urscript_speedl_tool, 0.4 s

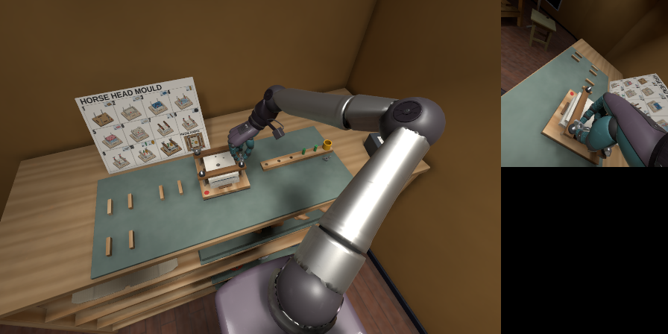R -32 605 522, -2 100 1, -96 -2 -29, 4, tips 15 33 124, 16 60 126, 6 44 68, -10 42 60, -22 40 54. Base. Camera 752, 0 78 62, 100 0 0

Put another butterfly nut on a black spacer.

speedl(in_tool([0.000, -0.001, 0.028, 0.00, 0.00, 0.00]), a=5)
rq_move(255)
set_thumb([0.000, 0.000, 0.000])
set_index([0.000, 0.000, 0.000])
set_middle([0.000, 0.000, 0.000])
set_ring([0.000, 0.000, 0.000])
set_little([0.000, 0.000, 0.000])
set_base([0.000, 0.000, 0.000])
